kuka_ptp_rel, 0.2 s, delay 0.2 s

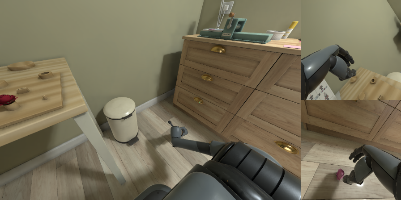R joints -6 52 -35 83 2 -69 150, 405 -546 123, 29 -10 -95, -25 -97 3, 59, tips 17 9 123, 27 84 125, 6 84 125, -13 40 67. L joints 112 91 -46 119 95 -70 45, 457 124 985, 53 -24 -82, -74 35 -58, 19, tips 17 -29 123, 25 -65 124, 6 -65 124, -13 -40 67. Torso joints 137. Base. Head -34 39. Camera 121 -48 903, 65 -44 -62, -56 -83 0

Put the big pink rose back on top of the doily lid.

R: PTP_REL {A1 0.73, A2 -0.70, A3 -0.62, A4 -1.45, A5 -0.24, A6 0.25, A7 0.70}
R: GRIP(58.4)
L: PTP_REL {A1 0.05, A2 -0.08, A3 -0.01, A4 -0.08, A5 -0.01, A6 -0.06, A7 -0.02}
L: GRIP(18.9)
